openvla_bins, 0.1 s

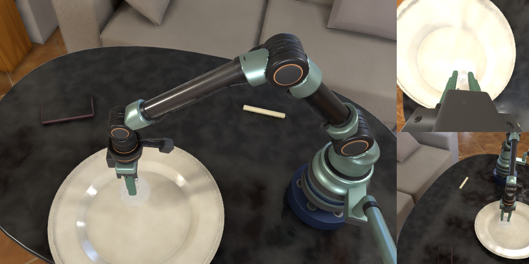R -152 122 833, -5 59 80, -2 -81 59, 25. Camera 850, 5 -59 -80

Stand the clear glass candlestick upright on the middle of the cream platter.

130 138 132 128 124 123 48
